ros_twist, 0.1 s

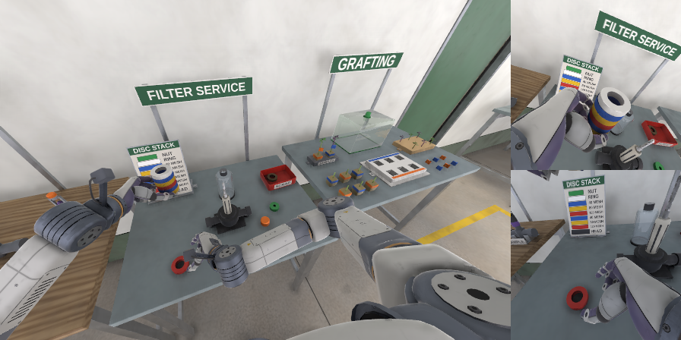R 433 87 63, 13 65 -75, 98 -20 0, 47, tips 15 4 125, 15 89 126, 6 44 74, -10 40 66, -21 39 60. L 560 107 265, 27 -77 -57, -94 -33 0, 29, tips 14 -15 124, 16 -78 126, 5 -40 64, -10 -42 57, -22 -41 51. Base. Camera 130 -28 649, 71 -26 -65, -34 -94 0

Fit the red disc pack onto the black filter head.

right_twist: {linear: {x: -0.004, y: 0.019, z: -0.010}, angular: {x: 0.04, y: -0.02, z: 0.05}}
right_gripper: {position: 0.047}
right_thumb: {thumb_x: 0.000, thumb_y: 0.000, thumb_z: 0.000}
right_index: {index_x: 0.000, index_y: 0.000, index_z: 0.000}
right_middle: {middle_x: 0.000, middle_y: 0.000, middle_z: 0.000}
right_ring: {ring_x: 0.000, ring_y: 0.000, ring_z: 0.000}
right_little: {little_x: 0.000, little_y: 0.000, little_z: 0.000}
left_twist: {linear: {x: 0.000, y: 0.000, z: 0.000}, angular: {x: 0.00, y: 0.00, z: 0.00}}
left_gripper: {position: 0.014}
left_thumb: {thumb_x: 0.000, thumb_y: 0.000, thumb_z: 0.000}
left_index: {index_x: 0.000, index_y: 0.000, index_z: 0.000}
left_middle: {middle_x: 0.000, middle_y: 0.000, middle_z: 0.000}
left_ring: {ring_x: 0.000, ring_y: 0.000, ring_z: 0.000}
left_little: {little_x: 0.000, little_y: 0.000, little_z: 0.000}
cmd_vel: {linear: {x: 0.000, y: 0.000}, angular: {z: 0.00}}
